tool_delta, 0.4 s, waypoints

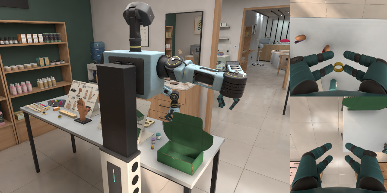R 462 401 1069, 0 100 0, -81 0 59, 31, tips 19 -24 131, 19 24 131, -19 24 131, -19 -24 131. L 209 659 1391, 0 100 0, 81 0 -59, 18, tips 19 17 108, 19 -17 107, -19 -18 108, -19 18 108. Base. Camera 1515, 0 30 95, 100 1 0

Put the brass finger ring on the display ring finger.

R500500500500500500501t500500500i500500499m500500499r500500499 L472426394500500475501t500501500i500500500m500503499r500497499 B500500500
